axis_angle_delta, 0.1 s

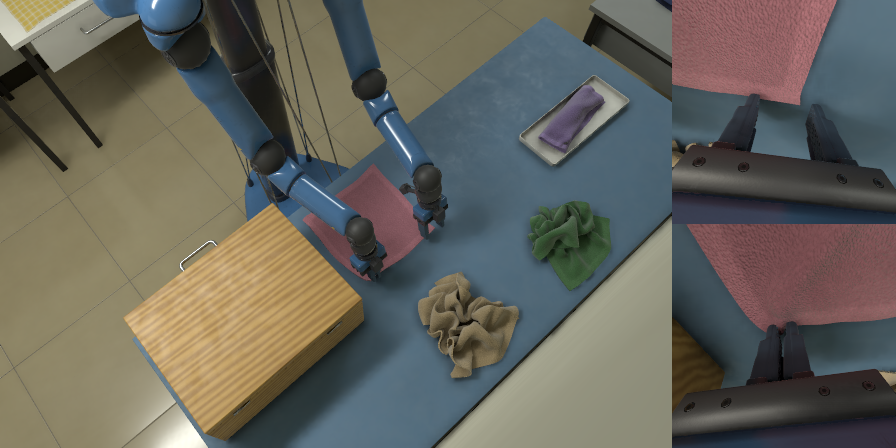R 613 -115 845, 24 1 -97, -1 100 0, 8. L 616 115 846, 25 -4 -97, -1 100 -5, 54. Base. Camera 1066 -493 2425, -37 23 -90, 63 77 -7

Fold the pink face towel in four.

right position: 0.0 0.0 0.0; rotation: -0.78 -0.63 0.04 0.1; gripper: 0.6
left position: -0.1 -0.4 -0.2
base: 0.0 0.0 0.0
